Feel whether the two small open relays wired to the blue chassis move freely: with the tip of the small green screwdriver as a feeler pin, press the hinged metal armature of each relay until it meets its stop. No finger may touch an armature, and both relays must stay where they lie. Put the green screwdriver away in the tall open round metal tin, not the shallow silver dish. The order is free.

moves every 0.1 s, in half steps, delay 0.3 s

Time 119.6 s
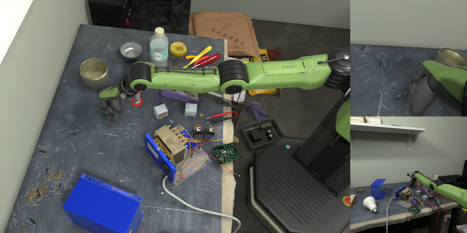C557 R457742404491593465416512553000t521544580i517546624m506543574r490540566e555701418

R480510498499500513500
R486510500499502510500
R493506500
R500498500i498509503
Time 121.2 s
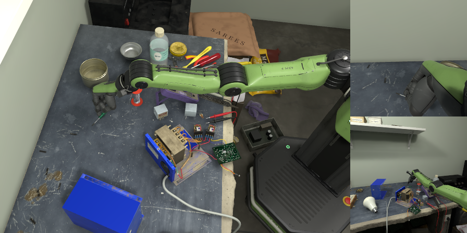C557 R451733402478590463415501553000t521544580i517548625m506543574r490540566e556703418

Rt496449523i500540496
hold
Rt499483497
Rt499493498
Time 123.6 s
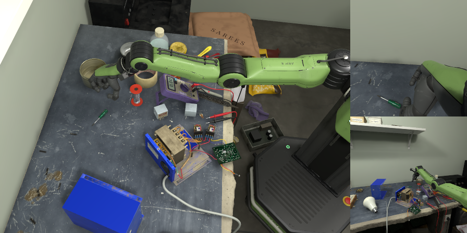C557 R454727415483594470413501550017t517524606i517568607m506543574r490540566e555701424

hold
Ri500501500
R499504498i500499500
R497520492500498500500t500503499i500497499m500500499r500500499
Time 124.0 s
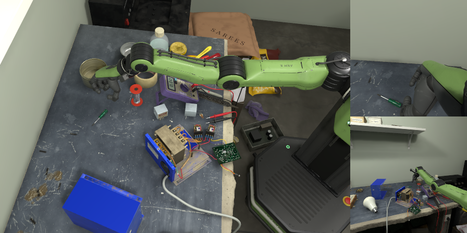C557 R454728415483594470413501550016t517525606i517569608m506543575r490540566e555701424

R493538485t500502500i500499500r500500499
R492550479500498500500t500503499i500498499
R493554478498498501500t501500500i500500501m500500501r500500501
R494550480r500500501
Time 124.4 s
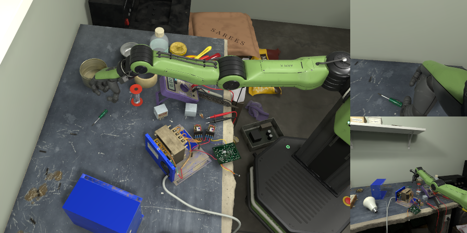C557 R453733413484594470413501549014t517527606i517567607m506543574r490540566e555701423

R495542484499498503500t500499501
R496534490
R500524496
R501516497
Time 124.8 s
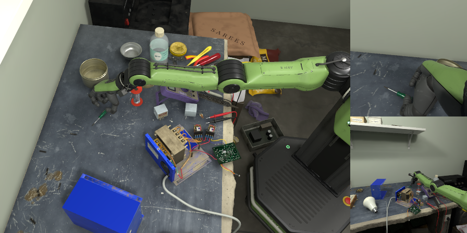C557 R452742410483594469412500548014t517527606i517567608m506543575r490540566e555703421

R502512499
R500510500
R500506500
R500508500
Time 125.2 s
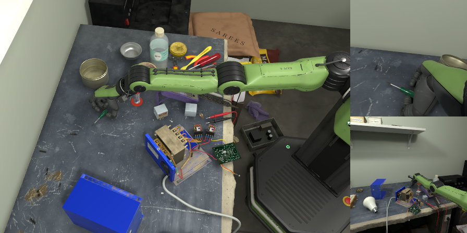C557 R451746409483594469412500548014t517527607i517568608m506543575r490540566e555704420

hold
Ri500500499
R500508500
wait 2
Rt500505501i500496501
hold
Rt500504500i501495500
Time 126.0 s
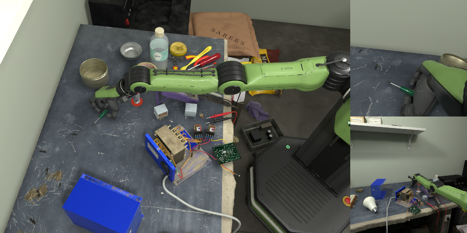C557 R451746409483593469412500548014t517527606i517567607m506543575r490540566e555703420

Rt500502500i501495500
Ri500495500
Rt499502500i500495500
Rt499503500i500495500
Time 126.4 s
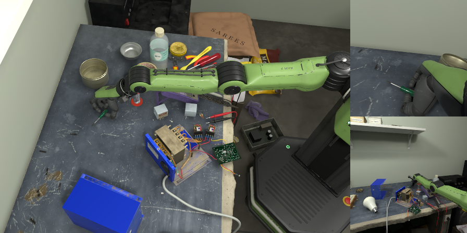C557 R451746409483593469412500548006t518531606i518561608m506543575r490540566e555703420

Rt499504500i500495500
Ri500498500
Rt500501499i500499499m500500499r500500499
Rt500502498i501497498m500500497r500500497
